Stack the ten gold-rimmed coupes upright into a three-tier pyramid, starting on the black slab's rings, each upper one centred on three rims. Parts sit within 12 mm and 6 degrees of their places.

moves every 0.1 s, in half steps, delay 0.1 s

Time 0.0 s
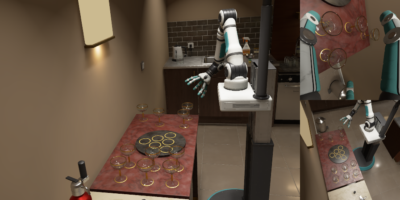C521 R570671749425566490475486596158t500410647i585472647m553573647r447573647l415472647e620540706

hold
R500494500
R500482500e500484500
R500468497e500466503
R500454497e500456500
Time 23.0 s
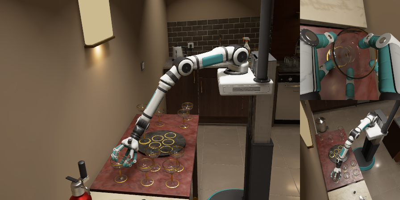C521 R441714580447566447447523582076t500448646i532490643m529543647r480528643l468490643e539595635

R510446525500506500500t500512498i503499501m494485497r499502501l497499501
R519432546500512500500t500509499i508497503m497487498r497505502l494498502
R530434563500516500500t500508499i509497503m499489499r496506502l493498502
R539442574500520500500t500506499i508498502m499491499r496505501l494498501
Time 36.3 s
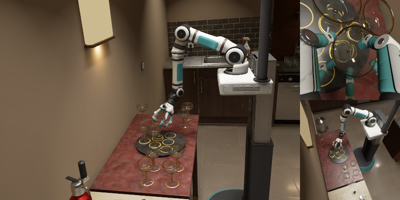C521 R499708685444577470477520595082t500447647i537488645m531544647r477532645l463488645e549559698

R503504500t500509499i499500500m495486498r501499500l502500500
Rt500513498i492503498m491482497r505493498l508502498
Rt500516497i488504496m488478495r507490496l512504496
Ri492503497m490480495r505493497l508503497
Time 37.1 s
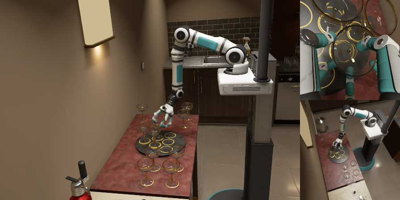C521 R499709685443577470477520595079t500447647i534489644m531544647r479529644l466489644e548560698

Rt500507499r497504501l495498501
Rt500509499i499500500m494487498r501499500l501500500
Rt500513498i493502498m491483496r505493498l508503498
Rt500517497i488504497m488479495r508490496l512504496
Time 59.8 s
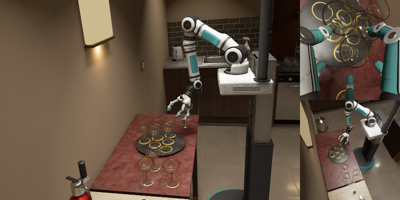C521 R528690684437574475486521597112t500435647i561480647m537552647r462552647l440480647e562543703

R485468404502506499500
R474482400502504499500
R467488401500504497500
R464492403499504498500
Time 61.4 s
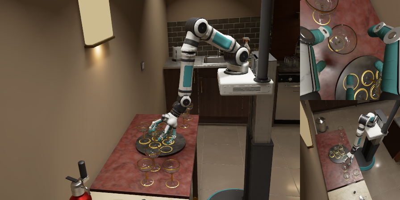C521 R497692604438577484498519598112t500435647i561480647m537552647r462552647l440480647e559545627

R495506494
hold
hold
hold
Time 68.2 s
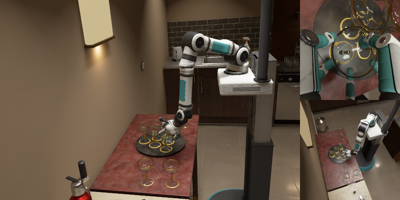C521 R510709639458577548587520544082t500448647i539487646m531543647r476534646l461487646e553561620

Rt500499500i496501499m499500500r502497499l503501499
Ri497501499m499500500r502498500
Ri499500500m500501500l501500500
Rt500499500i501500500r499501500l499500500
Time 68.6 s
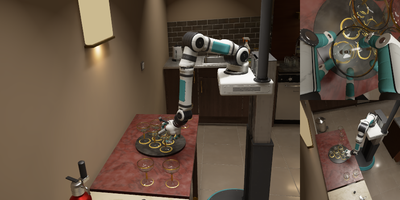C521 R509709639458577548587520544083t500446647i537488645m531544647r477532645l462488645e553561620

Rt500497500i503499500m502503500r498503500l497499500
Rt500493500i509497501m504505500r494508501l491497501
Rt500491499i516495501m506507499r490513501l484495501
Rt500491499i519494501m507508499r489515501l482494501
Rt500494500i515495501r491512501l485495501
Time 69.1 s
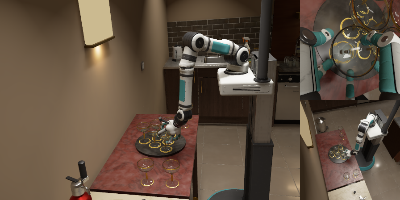C521 R509709639458577548587520544101t500437647i549484646m536550647r470542646l451484646e553561620

Rt500498500m502503500r495507500
Rt500501500i504499500m500500501l496499500
Rt500502500m499498500
R506494501t500502500r499501500
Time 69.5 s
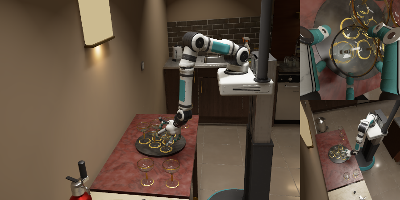C521 R509709639458577548587520544114t500435646i561480647m539553647r463551647l440480647e553561620

R514480492500496500500
R523464481500490500500
R529460469500480500500
R534464460500472500500
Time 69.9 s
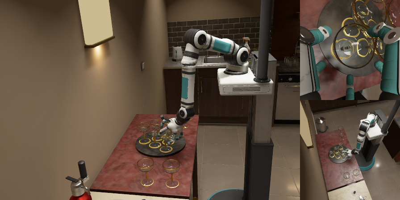C521 R513704636455577546585520549112t500436646i561480647m538552647r462552647l439480647e556557619

R528472452500466500500
R518478445500464500500
R511482443500464500500
R509486441498466501500
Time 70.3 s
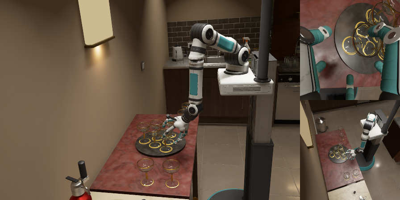C521 R517698623444577531567520572112t500436646i561480647m538552646r462552647l439480647e565549614

R508486440498466501500
R507486441500464500500
R508486443500464500500
R508488443500466500500
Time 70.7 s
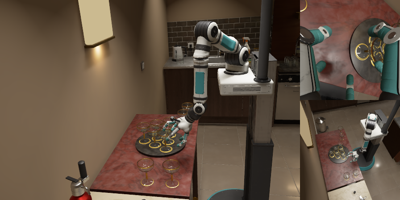C521 R519696609437576515545520587112t500436646i561480647m538552646r462552647l439480647e569547611

R506488444500466500500
R506488444498464501500
R506488444497464500500
R505488442499464498500
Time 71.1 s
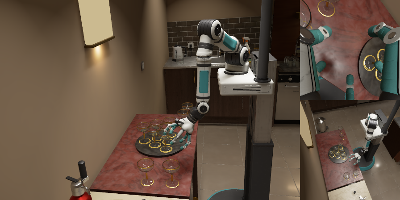C521 R520693595436576498520520596112t500436646i561480647m538552646r462552647l439480647e572545610

R504488441500464500500
R504490441500466500500
R505492442500466500500
R504492441498464501500
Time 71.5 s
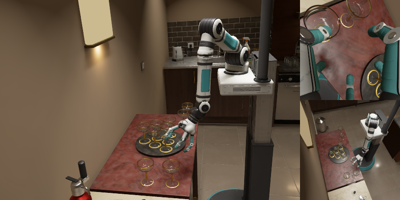C521 R520692583438577483498519598112t500436646i561480647m538552646r462552647l439480647e574544609

R502494442497466500500
R502496448499468498500
R498504458500476500500
R495510471500484500500
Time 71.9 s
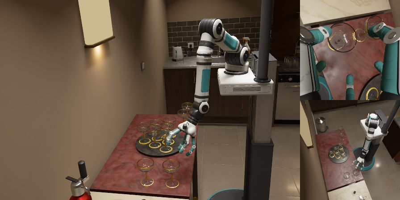C521 R520692569445577468472520594112t500436646i561480647m538552646r462552647l439480647e573545609

R498508484
hold
R502498503498498501500
hold
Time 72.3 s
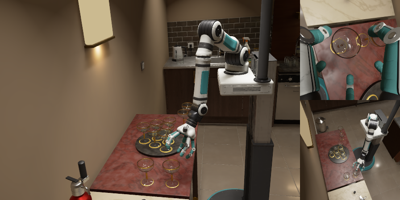C521 R520693566446577465468520593112t500436646i561480647m538552646r462552647l439480647e572546608

hold
R496512495
R488528489
R484546487
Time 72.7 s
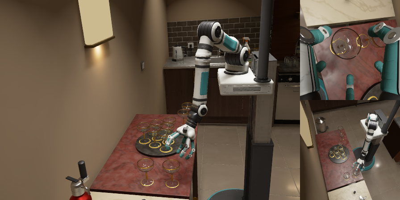C521 R519696565446576465468520593112t500436646i561480647m538552646r462552647l439480647e571550607

R483556485499502498500
R486560488
R490556490500500500500
R495544497
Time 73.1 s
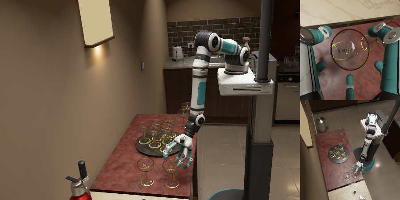C521 R515709562446577465469520593112t500436646i561480647m538552646r462552647l439480647e567562603

R499530498
R501514502
hold
hold
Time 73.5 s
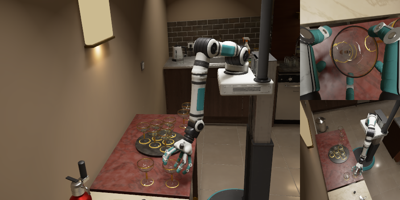C521 R514714562446577465469520593112t500436646i561480647m538552646r462552647l439480647e565567602

Rt500501500i499500500m499498500r501499500l502500500
Rt500505500i495501500m497496500r503496500l505502500
Rt500508500i492502500m495493500r505493500l508503500
Rt500510500i490503500m494492500r506492500l510503500
Rt500511500i489504500m493491500r506491500l510503500
Rt500502500i497501500m498497500r502497500l504501500
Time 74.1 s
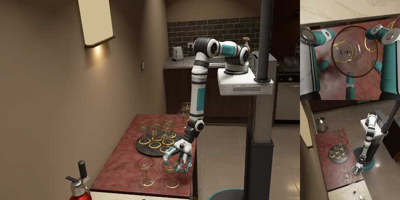C521 R514714562446577465469520593094t500445646i552483647m532544646r468544647l448483647e565567602

R501498502t500505500i492503499m495492499r505493499l508503499
Rt500511498i487505497m491486497r509488497l514505497
R502494503t500514497i484505496m489484496r510487496l516505496
R507476509500502500500t500517496i485505496m488481495r509488496l515505496
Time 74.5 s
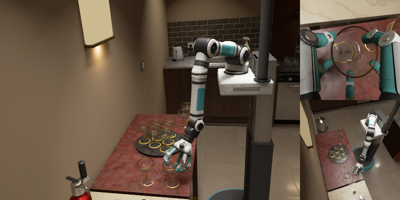C521 R514714562446577465469520593082t500447647i540487645m530543646r475534645l460487645e566566602

R512452521500504500500t500518496m489479495r506492497
R518434542500508500500t500515498i497501500m493480496r502498500l502501500
R520426563500512500500t500512498i505498502m495484497r498502501l497499501
R508428578500514500500t500509499i509497503m497486499r496504502l494498502
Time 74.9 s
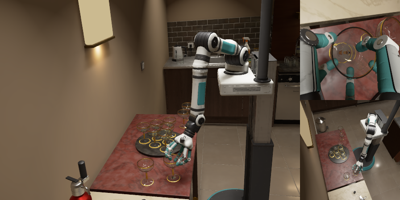C521 R517703568445577468473520594077t500448646i530490643m529543646r480528643l467490643e568553607

R495432586500516500500t500508499i509497502m499488499r495506502l493498502
R483436588500516500500t500506500i507498502m499490500l494498502
R477438587501516502500i505498501m498490499r497504501
R477440587501516502500t500509499i499500500m495486498r501499500l502500500
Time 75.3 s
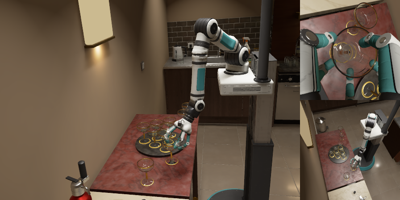C521 R515689587442577474484520597083t500448647i540487646m531543647r475534646l460487646e569539620

R479442589500516500500t500512498i495502499m493484497r504495499l506502499
R478444592500516500500i494502498m492484496l506502498
R478448594501516502500t500511498i497501499m493485497r502497499l503501499
R479454596501516502500t500509498i502499500m496487498r499502500l498499500
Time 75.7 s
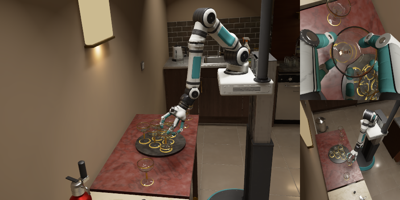C521 R509676607439577481496520598079t500448647i536488644m530543647r478530645l465489645e571528634

R479462599501518502500t500507499i505498501m498489498r497504501l495498501
R479470602500518500500t500506499i506498502m498491499r496505501l494498501
R480476603500516500500r497504501
R478482604501516502500t500509499i499501500m495488498r500499500l501500500
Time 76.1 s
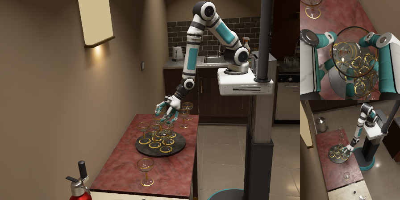C521 R504669629437577489508520598083t500448647i541487646m531543647r475534646l460487645e572523647

R480488606501518502500t500512498i493503498m492483497r504494499l507502499
R480494606501518502500t500514497i490503497m491481495r506492497l509503497
R480498606501518502500t500513497i494502498m492482496r504495498l506502498
R480502603500516500500t500510498i501499500m495485497r500501500l499500500
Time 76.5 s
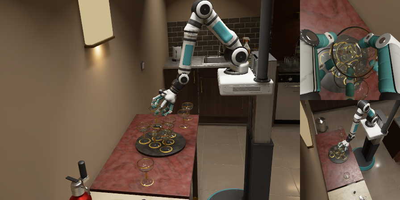C521 R498667652436577498520520596077t500448647i534489644m530543647r479529644l467489644e570523659

R479506596500514500500t500508499i506498502m497487498r497505502l494498502
R482512573501512502500t500507499i507498502m498489499r496506502l493498502
R485516545501508502500t500506499i507498501m498491499r496505501l494498501
R492508522r497504501l496499501
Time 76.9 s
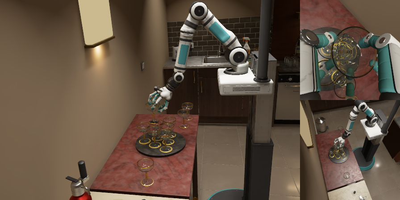C521 R493670670436577504529520593082t500448647i539487645m531543647r476533646l461487645e566526667

R501500507500502500500t500508499i499500500m495488498r500499500l501500500
Rt500512497i493502498m492484496r504494498l507502498
Rt500517496i487504496m488479494r508489496l513504496
R501498502t500516497i491503497m490480495r506492497l509503497
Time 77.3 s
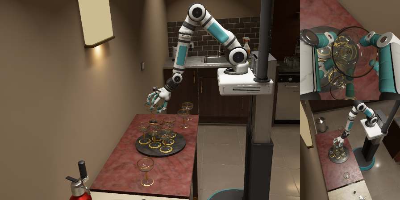C521 R493671672436577505531520593080t500448647i537488644m530543647r477531645l464488644e565526667

R491506502t500513498i498501500m493482496r501498500l502501500
R484516502t500510499i505498503m496484498r497504502l496499502
R487522503t500508499i508497503m498487498r496506502l493498502
R490522503t500507499i508497502m498489499l493498502
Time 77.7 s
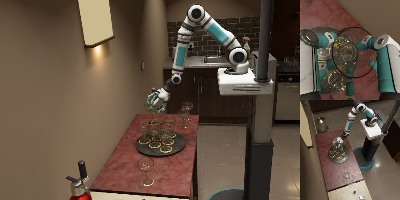C521 R490674672436577505531520593079t500448647i534489644m530543647r478530645l466489644e562529667

R497518502t500506499i507498501m498491499r497505501l494498501
R501512502m497492499r497504501
Rt500508499i499501500m495488498r500499500l501500500
Rt500512498i493502498m492484496r504494498l507502498
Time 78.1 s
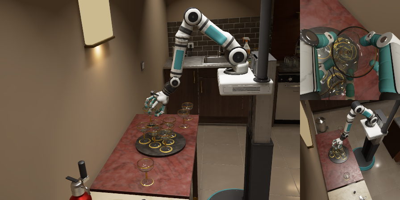C521 R489678672436577505531520593084t500448647i542486646m531543647r474535646l459487646e559532668

R504498502t500516497i488504497m489480495r507490497l512504497
Rt500515497i492503498m490481496r505493498l508503498
Rt500512498i499500500m494483497r501499500l501500500
Rt500510498i505498501m496486498r497504501l495498501
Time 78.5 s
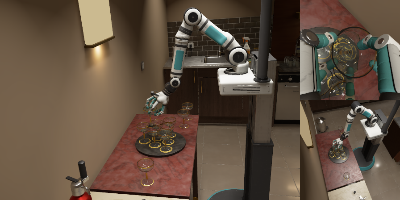C521 R489678672436577505531520593077t500448647i532490643m530543647r480528644l467489644e559532668

Rt500505499i503499500m498493499r499502500l498499500
Rt500501500i498501500m499500500r501499500l501501500
Rt500499500i497501499m500501500r501498499
Ri499501500r500499500l501500500
Rt500499500i501500500r499501500
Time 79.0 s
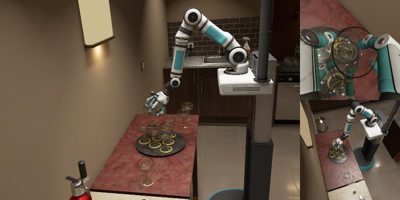C521 R489678672436577505531520593081t500446647i534489644m530545647r478529644l466489644e559532668

Rt500499500m501500500l498499500
Rt500496500i505498500m503504500r497505500l495498500
Rt500492500i514495502m505506500r492512502l486496502
Rt500490500i521493503m507508500r488517502l480494502
Rt500490500i521493502m507508500r488517502l479493502
Rt500495500i514495501m505505500r491512501
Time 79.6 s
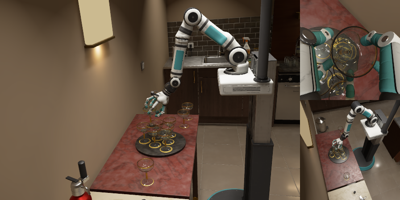C521 R489678672436577505531520593104t500436647i550484646m536552647r469543646l450484646e559532668

Rm502502500
Rt500501500i503499500m500499500l497499500
Rt500502500m499498500
R508488501t500503500i501500500
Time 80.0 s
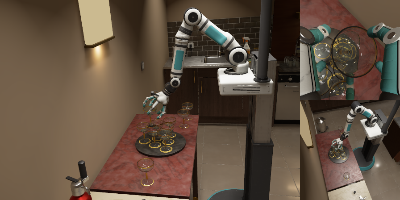C521 R489678672436577505531520593115t500434647i560480647m539554647r463551647l440480647e559532668

R519466498i501500500m499498500
R528446488501496502500
R536438468500490503500
R533448443500486503500l499500500
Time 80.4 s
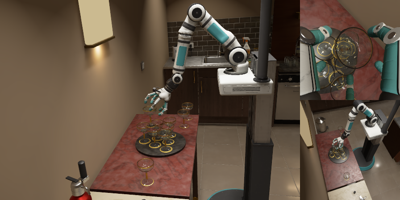C521 R494668668435576502527520594113t500436647i560480647m538553647r463551647l440480647e568524666

R522468416500484503500
R510486400500482503500
R503500395498480501500
R499510396498480501500
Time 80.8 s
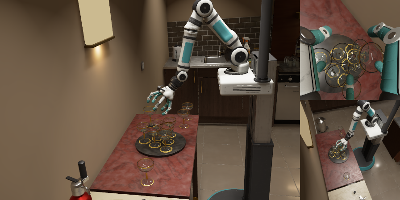C521 R497664647434575494514520597112t500436647i560480647m538552647r462552647l439480647e572521656

R496516398500480503500
R491522399500480503500
R490528401498480501500
R488530402498480501500
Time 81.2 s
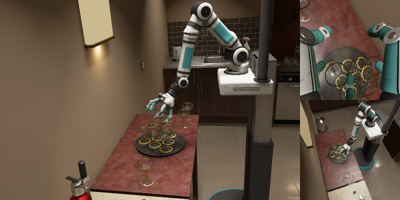C521 R495669624435574484499520598112t500436647i560480647m538552647r462552647l439480647e568527645

R487532403498480501500
R488534405498480501500
R488534405497480502500
R487536403497480502500
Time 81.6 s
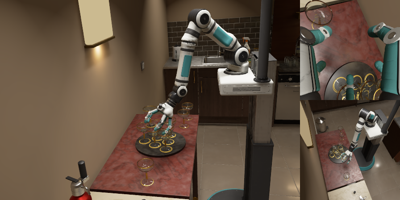C521 R491677602437573474484521597112t500436647i560480647m538552647r462552647l439480647e563536634

R485538404498482501500
R485540407498482501500
R484542413497482502500
R485542430500486503500
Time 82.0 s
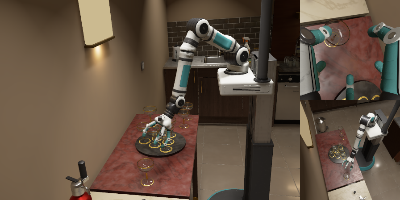C521 R488687580440572465471521593112t500436647i560480647m538552647r462552647l439480647e559547624

R485538456498492501500
R491526479498496501500
R498510494
hold
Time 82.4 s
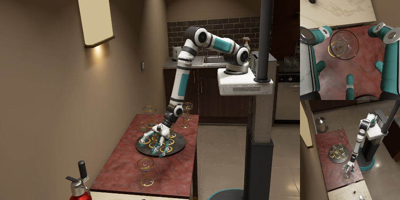C521 R485693573441572463468521592112t500436647i560480647m538552647r462552647l439480647e557555620

R502496503
hold
R497504500
R492520493
